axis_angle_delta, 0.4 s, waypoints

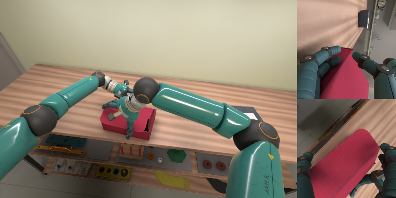R 505 14 119, 16 47 -87, 58 66 47, 126, tips 0 -77 144, 12 74 147, -12 74 146. L 658 -69 78, -16 -92 -37, -12 -35 93, 22, tips 0 20 146, 12 -19 146, -12 -19 146. Base. Camera 174 -112 578, 71 2 -70, 9 -99 6

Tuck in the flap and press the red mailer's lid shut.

right position: 1.2 -1.0 -3.1; rotation: 0.97 -0.22 0.07 9.7; thumb: 0.0 0.1 0.1; index: 0.0 0.0 0.0; middle: 0.0 0.0 0.0
left position: -0.1 0.0 0.0; rotation: -0.21 0.47 -0.86 0.1; gripper: 2.2; index: 0.0 0.0 0.0; middle: 0.0 0.0 0.0
base: 0.0 0.0 0.0
